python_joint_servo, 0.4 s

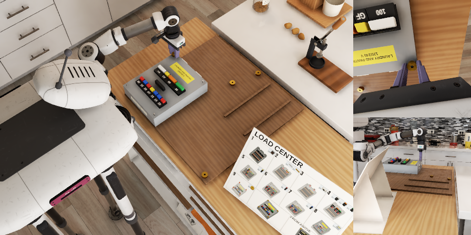R joints -77 104 76 98 74 102 152, 685 219 94, 0 0 -100, -7 100 0, 24. Torso joints 541. Base. Camera -8 -806 1476, 30 45 -84, 78 -62 -6
arm.servo_j([-1.347, 1.814, 1.327, 1.706, 1.289, 1.772, 2.654])
arm.gripper.move(0.024)
torso.move(0.541)
base.move(0.000, 0.000, 0.000)

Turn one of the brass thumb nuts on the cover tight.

arm.servo_j([-1.346, 1.812, 1.324, 1.706, 1.291, 1.774, 2.679])
arm.gripper.move(0.036)
